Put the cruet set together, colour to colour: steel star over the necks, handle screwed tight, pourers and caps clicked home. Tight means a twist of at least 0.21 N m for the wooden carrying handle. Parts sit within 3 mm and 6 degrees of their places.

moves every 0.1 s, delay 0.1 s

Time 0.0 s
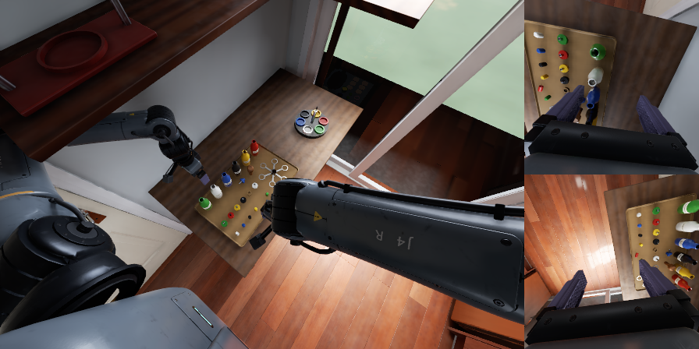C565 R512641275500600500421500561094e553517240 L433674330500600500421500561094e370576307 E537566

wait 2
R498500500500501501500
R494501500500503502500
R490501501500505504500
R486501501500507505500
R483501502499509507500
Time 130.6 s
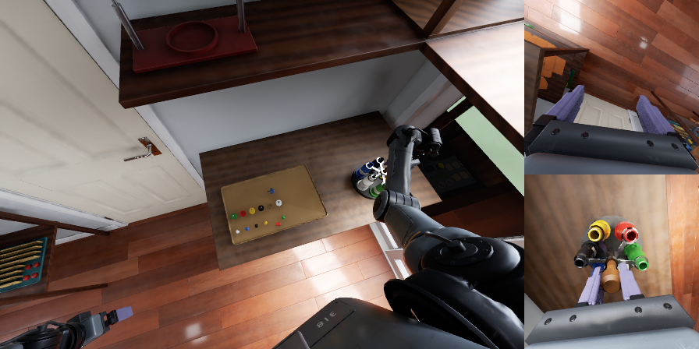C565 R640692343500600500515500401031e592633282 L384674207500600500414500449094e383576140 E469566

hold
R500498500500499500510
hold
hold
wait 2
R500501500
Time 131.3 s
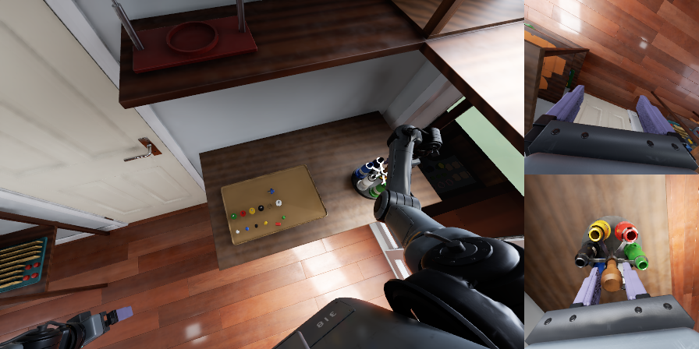C565 R640691343500600500515500401041e593633282 L384674207500600500414500449094e383576140 E469566

R500501500500492500500
R500500500500472500500
R500500500500455500500
R500501500500449500500
R500500500500448500500
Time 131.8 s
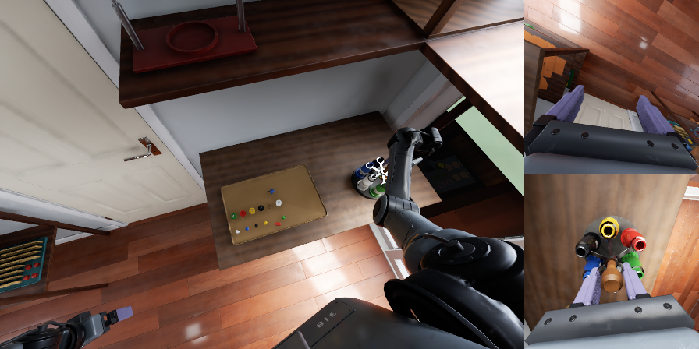C565 R640691343500600500559500419041e592635279 L384674207500600500414500448094e383576140 E469566

R500500499500448500500
R500500500500449501500
R500500500501449501500
R500500500501449500500
R500500500501449500500
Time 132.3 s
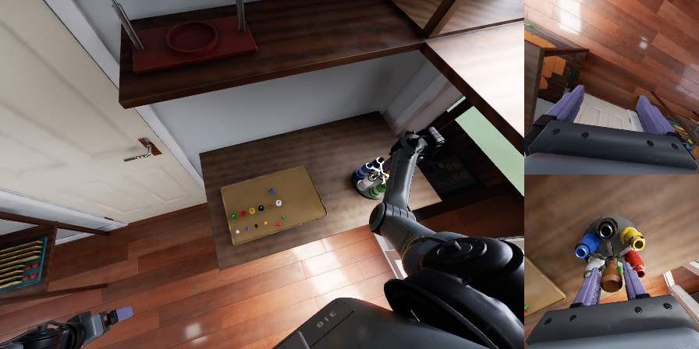C565 R641691343499600500600501505041e590639274 L384674207500600500414500449094e383576140 E469566

R500500500500448500500
R500500500500448500500
R500500500500449500500
R500500500501449500500
R500500500501449501500
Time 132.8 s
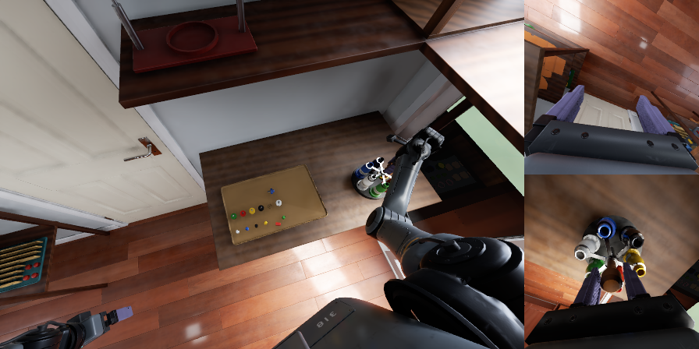C565 R640691343500600499551500586041e588641271 L384674207500600500414500449094e383576140 E469566

R500500500500449501500
R500500501500449500500
R500500500500448500500
R500500500500448500500
R500500500500449500500
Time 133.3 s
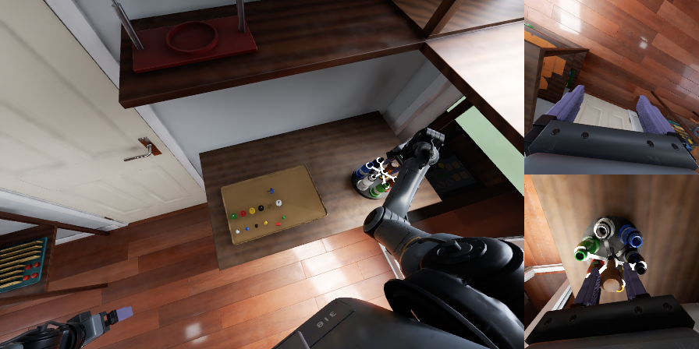C565 R641691343500600500456500590041e587641271 L384674207500600500414500449094e383576140 E469566

R500500500500449500500
R500500500500449501500e503495508
R500499500500449501500
R500499500501448500500
R500500500500448500500
